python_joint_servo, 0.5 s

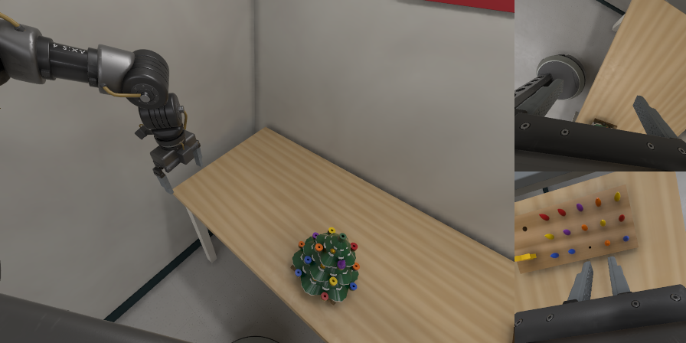R joints 70 80 -122 108 -58 -29 -120, 212 -603 113, -19 -29 -94, -85 53 0, 25. L joints 114 38 -127 110 -64 11 49, 501 300 338, 0 0 -100, 94 -34 0, 110. Torso joints 939. Base. Camera 127 15 814, 66 13 -74, 19 -98 0
right.servo_j([1.222, 1.398, -2.135, 1.882, -1.019, -0.499, -2.092])
right.gripper.move(0.025)
left.servo_j([1.993, 0.656, -2.210, 1.918, -1.111, 0.190, 0.849])
left.gripper.move(0.110)
torso.move(0.939)
base.move(0.000, 0.000, 0.000)

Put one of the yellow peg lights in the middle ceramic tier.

right.servo_j([1.061, 1.418, -2.176, 1.626, -0.777, -0.300, -2.050])
left.servo_j([1.992, 0.657, -2.210, 1.917, -1.111, 0.190, 0.847])
